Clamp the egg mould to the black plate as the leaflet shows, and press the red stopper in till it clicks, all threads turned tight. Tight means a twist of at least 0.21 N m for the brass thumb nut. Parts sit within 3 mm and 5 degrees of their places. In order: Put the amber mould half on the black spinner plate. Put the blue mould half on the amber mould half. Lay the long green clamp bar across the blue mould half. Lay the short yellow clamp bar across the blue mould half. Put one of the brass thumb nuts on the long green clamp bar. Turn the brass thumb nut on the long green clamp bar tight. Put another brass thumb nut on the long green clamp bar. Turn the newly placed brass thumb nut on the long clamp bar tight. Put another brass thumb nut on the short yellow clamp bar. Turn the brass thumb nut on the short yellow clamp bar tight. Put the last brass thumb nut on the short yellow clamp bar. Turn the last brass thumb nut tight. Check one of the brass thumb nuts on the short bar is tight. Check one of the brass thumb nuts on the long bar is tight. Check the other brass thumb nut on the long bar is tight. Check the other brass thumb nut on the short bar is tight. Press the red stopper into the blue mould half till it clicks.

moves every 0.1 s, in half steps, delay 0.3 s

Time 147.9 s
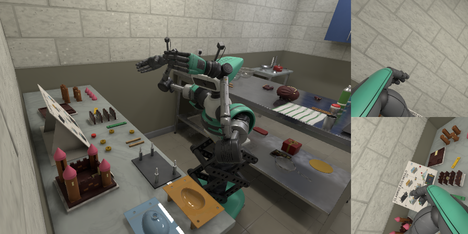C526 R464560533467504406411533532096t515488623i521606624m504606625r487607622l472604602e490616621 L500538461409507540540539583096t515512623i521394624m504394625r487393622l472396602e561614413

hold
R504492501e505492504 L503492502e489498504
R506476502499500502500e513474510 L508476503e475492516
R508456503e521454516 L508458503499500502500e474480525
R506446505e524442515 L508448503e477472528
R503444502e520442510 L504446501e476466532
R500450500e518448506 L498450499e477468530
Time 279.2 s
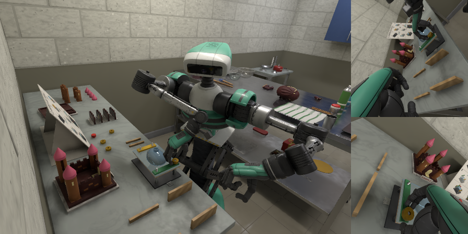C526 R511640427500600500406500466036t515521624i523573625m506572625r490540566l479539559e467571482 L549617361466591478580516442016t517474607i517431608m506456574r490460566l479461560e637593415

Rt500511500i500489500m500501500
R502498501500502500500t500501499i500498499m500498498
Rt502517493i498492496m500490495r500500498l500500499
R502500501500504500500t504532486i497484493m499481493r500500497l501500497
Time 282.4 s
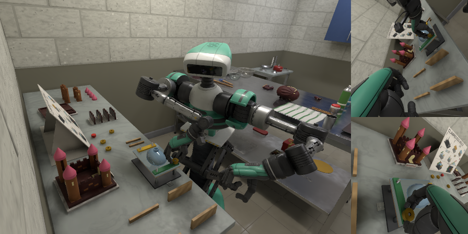C526 R510640426500600500400500509026t509527623i523566625m506571626r490543556l478542551e473577477 L549617361466591478580516442016t517474607i517431608m506456574r490460566l479461560e637594414

Rm500497501r500500503l500500503
Rm500498500r500500502l500500502
Rt501500500r500500502
Rr500500502
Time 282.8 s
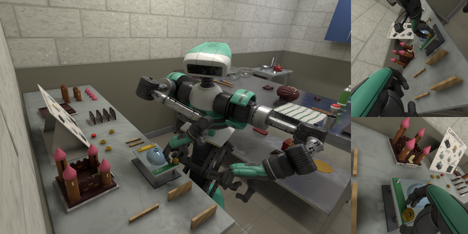C526 R510640426500600500400500509043t513518624i524575625m506577625r490541562l478540556e473577477 L549617361466591478580516442016t517474607i517431608m506456574r490460566l479461560e637594414

Rl501500501
Rt500501500i500501500m500499500r500499502l501499501
R500500503500496500500t501506499i500498500m500497499r500499500
R500502503500492500500t500502500i500499500m500498500r500499501
R500502503499488502500t500503500m500498500
R500500503500466500500t500508499i500496500m500496499r500500498l500500499e480502510
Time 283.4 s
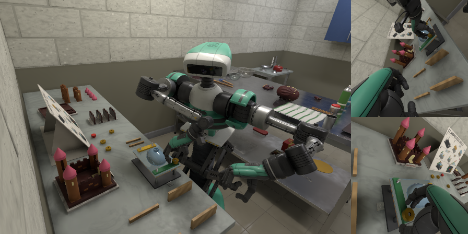C526 R510640427500600500400500509041t515519624i524575625m506575625r490541566l479539559e473577477 L549617361466591478580516442016t517474607i517431608m506456574r490460566l479461560e637594414

R499500504502428501500t500501500i500500501m500499500r500501500l500500501e456510522
R499500504500402500500t500506499i500497500m500497499r500500499l500500499
R499500504501394498500t500495501i500501500m500502501r500500501l500500501
R499498504501418498500e444488548
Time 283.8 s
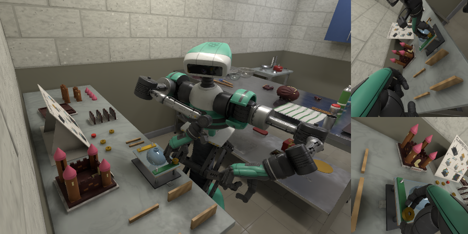C526 R511640427500600500401500488031t515525624i524572625m506571625r490540565l479539559e471577478 L550617360466591478580517442016t517474607i517431608m506456574r490460566l479461560e637594415

R500500503500460500500i500501500m500502501
Rt500498500
Rl501500500
hold
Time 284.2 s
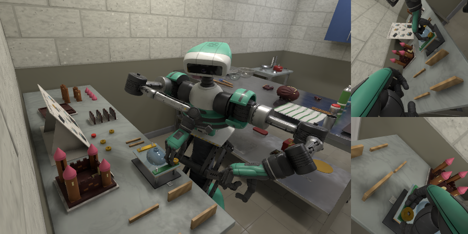C526 R510640428500600500429500430035t515522624i524573625m506572625r490540566l478539560e457577488 L549617361466591478580516442016t517474607i517431608m506456574r490460566l479461560e637593415

Rt500506500i500495500m500494500
R502498501500502500500t500512500i500489500m500488500
Rt500512500i500488500m500487500
R502498501500502500500t500502500i500498500m500497499
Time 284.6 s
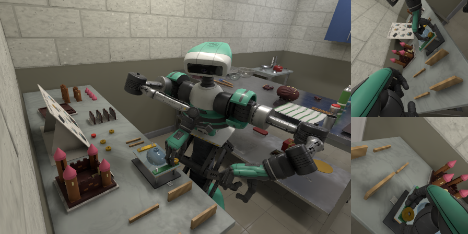C526 R511641428500600500430499429036t515521624i524572625m506572625r490540566l479539560e457576489 L549617360466591478580516443016t517474607i517431608m506456574r490460566l479461560e637593415

R503498502500504500500t502517493i499494497m499490494r500500498l500500498
Rt504534484i497486494m499483490r500500497
R502498501500504500500t505540479i497481492m499477488l501500497
R500498503500506500500t505538481r500500497
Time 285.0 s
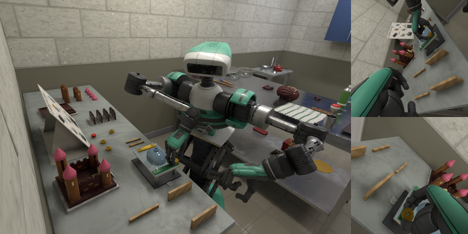C526 R510640428500600500429499430024t515528625i524566626m506568627r490540566l479539560e457576489 L549617360466591478580516442016t517474607i517431608m506456574r490460566l479461560e637593415

R500496503500510500500t505539480i497479492m499475488r500500497l501501497
R502496501500514500500
R502496501500520500500r500500497l500500498
R503496500500528500500t506540479l500500498
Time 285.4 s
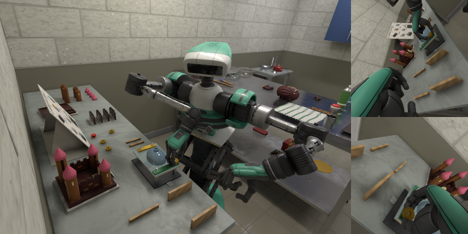C526 R511641428499600500426499433020t515531623i524565625m507568626r490540562l479539556e458576488 L549617360466591478580516443016t517474607i517431608m506456574r490460566l479461560e637593415

R503496500500532500500
R501496498500534500500t509540479i497481493m494474488r500501498l500501498
R501496498499536502500e529494482
R499496502499536502500t514540479i497483493r500501498e530478487
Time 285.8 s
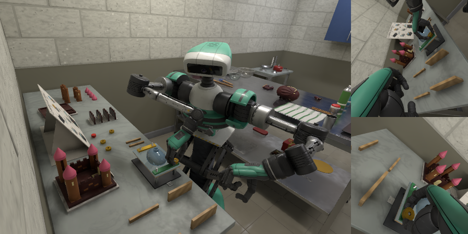C526 R511641427500600500416500446020t511531623i524563624m511568626r490540559l479540553e461577485 L549617360466591478580516443016t517474607i517431608m506456574r490460566l479461560e637593415

R497496500500536500500e530482487
R498496499500538500500i496481492m507479490r500501499l500501499
R498496499500530500500e511516488
hold
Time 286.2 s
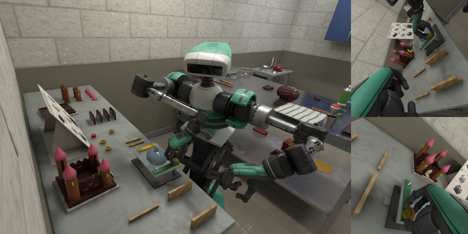C526 R511641427499600500405500469017t509532623i524563625m498564625r490541557l479540552e466576481 L549617361466591478580516442016t517474607i517431608m506456574r490460566l479461560e637593415

R500496497498504499500t515540479i496479492m502477488r499501499
hold
hold
Rt509522492i497490496m505487495
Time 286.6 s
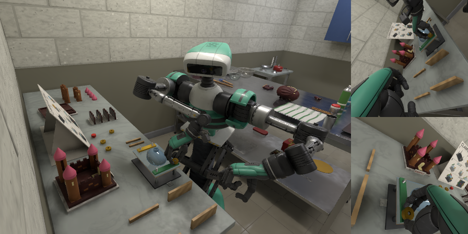C526 R511641427500600500401500485018t509531623i525564625m504566626r490542556l478541551e469577479 L549617361466591478580516442016t517474607i517431608m506456574r490460566l479461560e637593415

Rt501500500i500501500m503501501r501500500
Rt500499500i500501500m502502501
Rt500499500i500502500m500502500
Rt501499500i500502500m500502500
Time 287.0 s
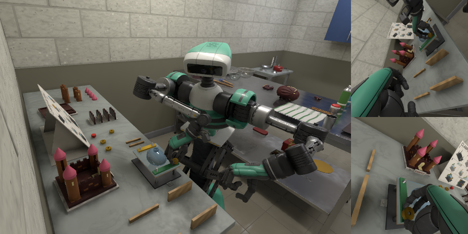C526 R511641427500600500401500485018t509531623i525564625m501565625r490542556l478541551e469577479 L549617361466591478580516442016t517474607i517431608m506456574r490460566l479461560e637593415

Rt501499500i500503500m500502500
Rt504490500i499508500m501508499r499499504l500499503
Rt506487500i499509500m504511499
Rt505491500i499506500m504507499r500497505l501498504
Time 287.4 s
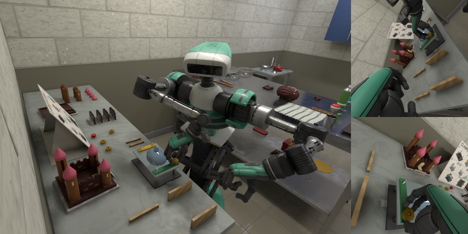C526 R511640427500600500401500486025t508528623i526566625m501569626r491542556l478541551e469577479 L549617361466591478580516442016t517474607i517431608m506456574r490460566l479461560e637593415

Rt503498501m503501500r500499505l501499504
Ri499500500m502497500r500500504l500500503
Rr500501503l500500503
Rt501501500r500500502
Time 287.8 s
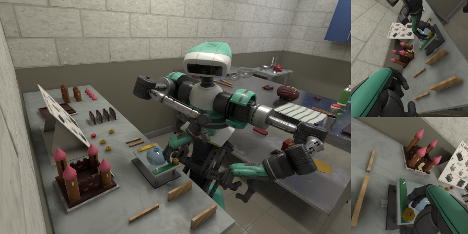C526 R511640427500600500401500486045t514517624i525575625m505578625r490540561l479540555e469577479 L549617361466591478580516442016t517474607i517431608m506456574r490460566l479461560e637593415

Rr500500502
Rl500500501
Rt500501500i500501500
R500500503500496500500t500506499i500498500m500498499
R500500503500492500500t500502500i500499500m500498500
R500500503502488501500t500503500e498484506
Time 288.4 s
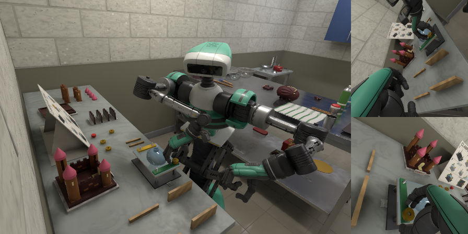C526 R511640427500600500401500486041t515519624i524575625m506575625r490540566l478539559e469577479 L549617361466591478580516442016t517474607i517431608m506456574r490460566l479461560e637593415

R500500503502478501500t501508499i500496500m500496500r500500498l501500499e496470512
R500500503500460500500t500501500i500500501m500499500r500499500l501500500
R500498503500448500500t500506499i500497500m500497499r500500499l501500499e471482526
R499500504500446500500t499495500i500501500m500501500r500500501l500500501
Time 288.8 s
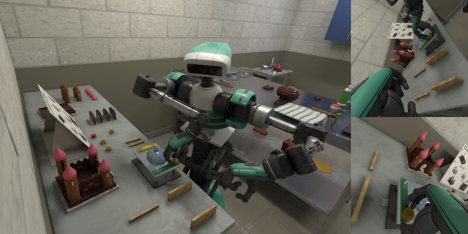C526 R511641427500600500402500478036t515522624i524574625m506573625r490541566l478539559e469576480 L549617361466591478580516442016t517474607i517431608m506456574r490460566l479461560e637593415

R500500503501458498500t500496501
R500498500501480498500t500495501i500501500m500501501
R500498500500494500500
hold
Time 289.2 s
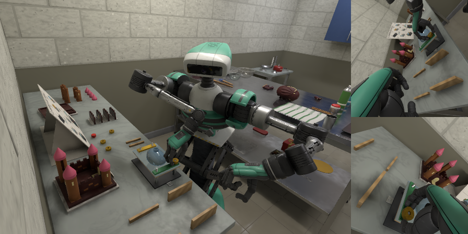C526 R511641428499600500417499445032t515525624i524572625m506572625r490540565l479539559e463572485 L549617361466591478580516442016t517474607i517431608m506456574r490460566l479461560e637594414

hold
R500500500500502500500t500506500i500495500m500494500
Rt500512500i500489500m500489500
R500498500500504500500t500512500i500489500m500488500
R502498501t500502499i500498500m500497499
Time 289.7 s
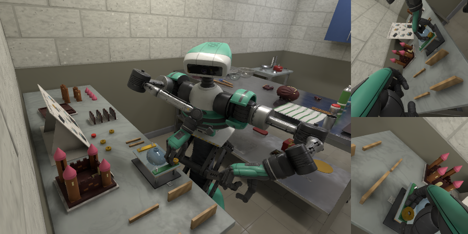C526 R511640428499600500420500440036t515522624i524572625m506572625r490540566l479539559e461572487 L549617361466591478580516442016t517474607i517431608m506456574r490460566l479461560e637594414

R503500502500502500500t502518493i498494497m499490495r500500498l500500498
R503500502500502500500t504534484i497486494m499483490r500500497
R503498502500504500500t505541479i497480492m499478489l501500497
R502498501500508500500t505538480m499477489r500500497
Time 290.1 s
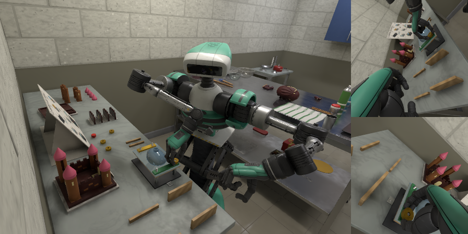C526 R511640427499600500419500442023t515528625i524565626m507568627r490540566l479539559e462572486 L549617360466591478580516442016t517474607i517431608m506456574r490460566l479461560e637594414

R502496501500512500500t506539480i497479492m499475489r500500497l501501498
R502496501500518500500m499475488r500500497l500500498e512492494
R500496500500524500500r500500497l500500498
R502496501500530500500
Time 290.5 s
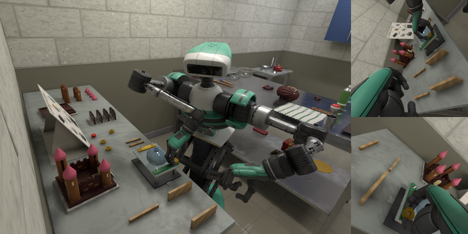C526 R511641427499600500417500444020t515532623i524565625m506569626r490540563l479539557e463572485 L549617360466591478580516443016t517474607i517431608m506456574r490460566l479461560e637594414

R503496500500534500500t508540479r500501497l500501498
R501496498499536502500
R501496498497536500500t512539479i497481493m498474488l500501498e516524482
R502496501498536499500t514540479i497482493r499501499e510534483
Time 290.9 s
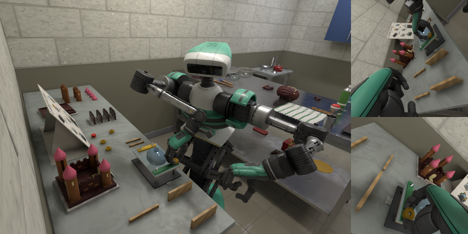C526 R511640427500600500409500459020t512531623i524564625m507569626r490540559l479540554e466572483 L549617360466591478580516443016t517474607i517431608m506456574r490460566l479461560e637593415

R502496501500538500500
R500496503500536500500t517539480r500501499l500501499
R500496503500522500500
R502496501500508500500
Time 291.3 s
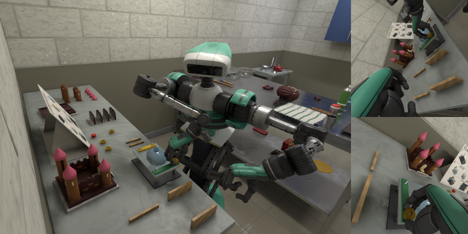C526 R511641427500600500401500484018t507532623i524563624m502569626r490541557l478541552e469577479 L549617360466591478580516442016t517474607i517431608m506456574r490460566l479461560e637594415

R500496503
R499496504500502500500t508536480i496482492m506474487r499501499
Rt500524488i497487495m506478490
Rt492491505i500498500m502496499r500501500
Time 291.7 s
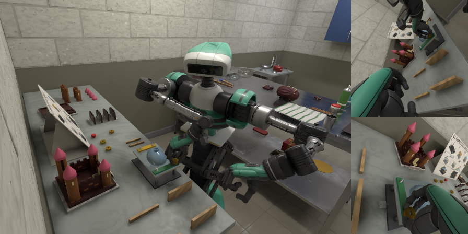C526 R511641426499600500400499500016t515534623i524562624m499568626r490542556l478542551e472579477 L549617360466591478580517443016t517474607i517431608m506456574r490460566l479461560e637593415

Rt490480508i502503501m498504501r501499501
Rt490480508i501504501m498504501
Rt490480507i501505500m498504500
R508502506t490481506i500504500m498503500
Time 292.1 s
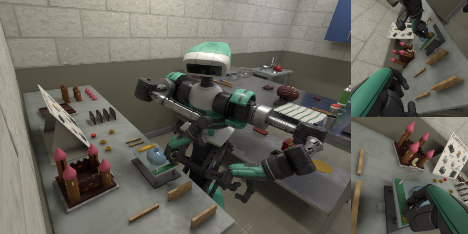C526 R510640426499600500400499501000t527553616i523559624m502565625r490543556l478542551e472579477 L549617360466591478580516442016t517474607i517431608m506456574r490460566l479461560e637593414

Rt488476505i500507500m499506499r500500501l500499501
Rt487469504i500510501m503509499r499500503
Rt492477502i499510501m505507500r499499503l501498505
Rt499492501m504502500r500499507l500499503
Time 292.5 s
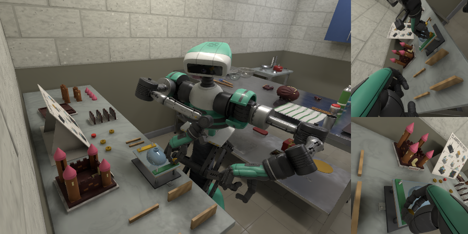C526 R511639426499600500400499501010t525543620i524565624m499571626r491542557l478542551e472578477 L549617360466591478580516443016t517474607i517431608m506456574r490460566l479461560e637593415

Rt502502500i500502500m504498500l501499506
Ri500499500m503497500
Rt501503500r500500502l501499504
hold
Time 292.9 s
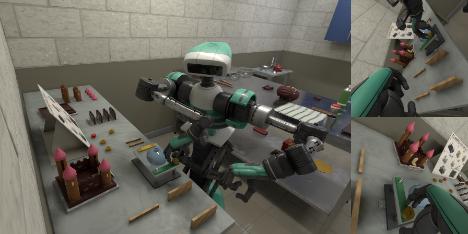C526 R511640427499600500400499501049t513513624i524576625m503579626r490541561l478540555e472579477 L549617361466591478580516442016t517474607i517431608m506456574r490460566l479461560e637593415

Rr499500501l500500501
Rt500502500i500497500m500497500
R499500502500498500500i500498500m500498499
R498500503500494500500t501508499i500496500m500495499r500500499l500500498
R498500503498490499500t500501500i500499500m500499500r500500501l501500500
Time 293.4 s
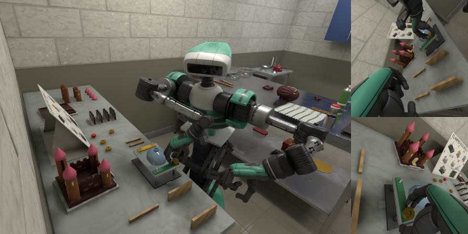C526 R511640427500600500400499501042t515518624i524575625m506576626r490540566l479539560e472579477 L549617361466591478580516442016t517474607i517431608m506456574r490460566l479461560e637593415

R499500502498484499500t500506499i500496499m500496499r500500499l500500499
R500500503500464500500t500498500i500501500m500501500r500500501l500500501e482476517
R499500504500442500500e475456526
R499500504500432500500t500497501
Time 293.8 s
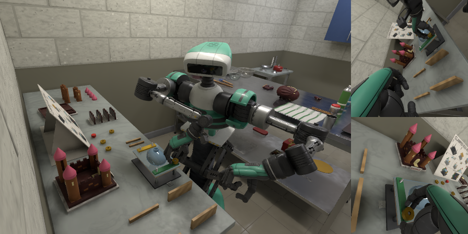C526 R511640427500600500400500495034t515523624i524571625m506572625r490540566l479539559e471578478 L549617361466591478580516442016t517474607i517431608m506456574r490460566l479461560e637593415

R500500503503436500500
R499500502501462498500
R500500500500488500500
R502498501500498500500
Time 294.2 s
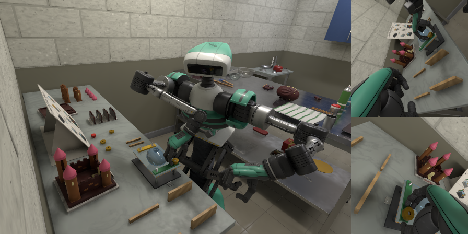C526 R511640428500600500411500454036t515521624i524572625m506573625r490540566l479539560e465572483 L549617361466591478580517442016t517474607i517431608m506456574r490460566l479461560e637593415

R502498501
Rt500504500i500497500m500498500
R500500500500502500500t500509500i500492500m500492500
Rt500513500i500488500m500489500
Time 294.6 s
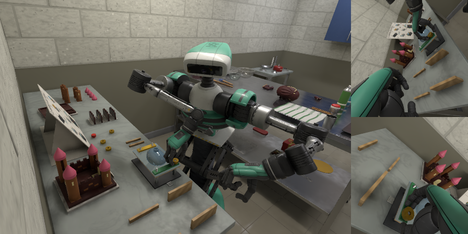C526 R511640428500600500417500444036t515521625i524572625m506573625r490540566l479539560e462572486 L549617360466591478580516442016t517474607i517431608m506456574r490460566l479461560e637593415

R500498500500502500500t500506500i500494500m500497500
R502498501500502500500t501510496i499496498m500496497r500500499l500500499
R502500501500504500500t503527488i498489495m500489494r500500497l501500497
Rt504535483i497484493m499483492
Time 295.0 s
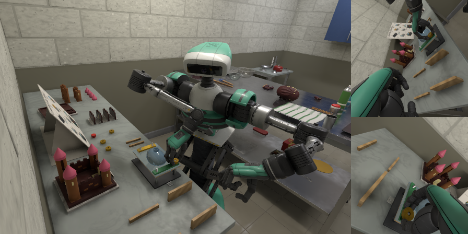C526 R511640427500600500416500445023t515529625i524566626m506568626r490540566l479539560e462572486 L549617361466591478580516442016t517474607i517431608m506456574r490460566l479461560e637593415

R500498503500504500500t503527489i498487496m500486495r500500497
R499496502500508500500t504530488i497484495m500482494r500500497l501500497
R499496502500512500500t504533484i497481493m500480492
R500498500500516500500t505537481i497479492m499478490r500500497
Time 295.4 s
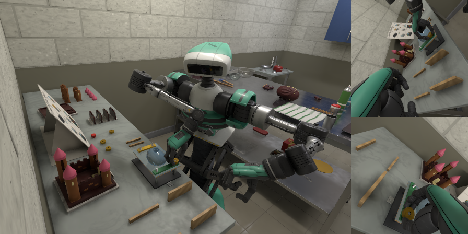C526 R511640427500600500415500447020t515532623i524565625m506569625r490540563l479539557e463572485 L549617360466591478580516443016t517474607i517431608m506456574r490460566l479461560e637593415

R500498500500522500500t506540479i497479492m498478490r500501497l500500498e520496490
R500496500500528500500m498477490l500500498
R500496500500528500500t509540479r500501497l500501498
R498496499499528502500
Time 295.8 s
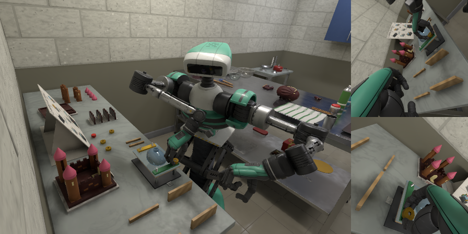C526 R511640427500600500411500455020t513531623i524564625m507569625r490540560l479539554e464573484 L549617360466591478580516443016t517474607i517431608m506456574r490460566l479461560e637593415

R498496499497528500500
R498496499498528499500t513540479i497482493r500501499l500501499e508518489
R497496500500518500500
R499496502
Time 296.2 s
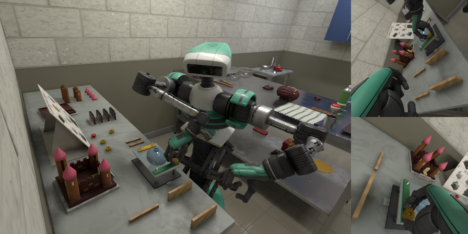C526 R511640427500600500403500475019t509531623i524563625m506569625r490541557l479540552e468573481 L549617360466591478580516442016t517474607i517431608m506456574r490460566l479461560e637594415

Rt517540478m499477489r499501499l500501499
hold
Rt514532486i497487495m499482492
Rt505511497i499495499m500493498r501500500e494508501
Rt500499500i500501500m501500500l500499501
Rt500499500m501501500
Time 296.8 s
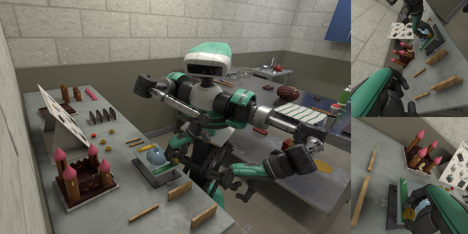C526 R511641427500600500401500484019t508532623i525562624m506569625r490542556l478542551e470575479 L549617360466591478580516442016t517474607i517431608m506456574r490460566l479461560e637594415

Rt500499500i500502500m500502500
Rt500499500i500502500m500502500
Rt502494500i500506500m500505500r500499502l501500501
Rt505488500i499511500m500508500r499499502l501499504
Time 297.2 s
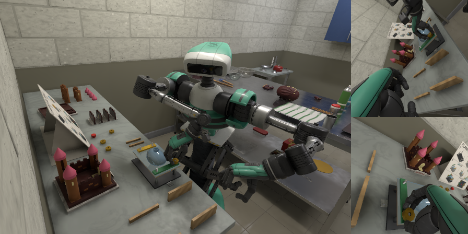C526 R511640427500600500401500485023t507529623i526563625m506570626r491542556l478541551e469576479 L549617361466591478580516442016t517474607i517431608m506456574r490460566l479461560e637593415

Rt506491501i499509501m500506500r499498506l500499503
Ri499505501m500502500r500499504l501498503
Rt503500500i499501500m500498499l501498503
Rt502501500i499500500m500497500r500500502
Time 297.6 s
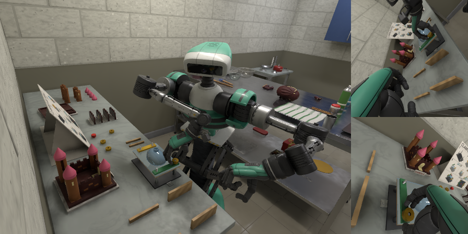C526 R511640427500600500401500485039t511520624i525572625m506577626r490541558l479540554e469576479 L549617361466591478580516442016t517474607i517431608m506456574r490460566l479461560e637593415

Rl500500502
Rr500500502
Rr500500502l500500501
R500494500t500497500i500503500m500503500r500500502l500500501
R497470500499500502500t500496500i500504500m500504500r500500502l500500501e502474507
R492442504496500502500l500501501e503436522
